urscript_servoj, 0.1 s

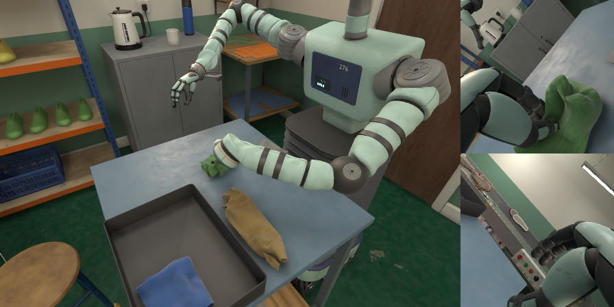R joints 87 106 -100 124 -31 -15 134, 516 -323 163, 49 21 -85, 77 34 53, 50, tips 13 8 105, 18 70 105, 4 71 105. L joints 65 20 -48 73 116 -72 -37, 492 -92 36, -6 -29 -95, 18 94 -30, 0, tips 19 -31 104, 18 -44 105, 6 -40 105. Torso joints 201. Base. Camera 818 510 576, -41 -68 -60, -85 53 -1
servoj([1.5163, 1.8457, -1.7430, 2.1691, -0.5436, -0.2642, 2.3451]) # right
rq_move(98) # right
set_thumb([0.013, 0.008, 0.105]) # right
set_index([0.018, 0.070, 0.105]) # right
set_middle([0.004, 0.071, 0.105]) # right
servoj([1.1263, 0.3504, -0.8360, 1.2802, 2.0225, -1.2620, -0.6447]) # left
rq_move(255) # left
set_thumb([0.019, -0.031, 0.104]) # left
set_index([0.018, -0.044, 0.105]) # left
set_middle([0.006, -0.040, 0.105]) # left
set_torso([0.201])
set_base([0.000, 0.000, 0.0000])

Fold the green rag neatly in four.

rq_move(99) # right
set_middle([0.004, 0.070, 0.105]) # right
servoj([1.1372, 0.3542, -0.8505, 1.2840, 2.0067, -1.2660, -0.6239]) # left
set_thumb([0.017, -0.055, 0.093]) # left
set_index([0.016, -0.028, 0.097]) # left
set_middle([0.005, -0.033, 0.100]) # left
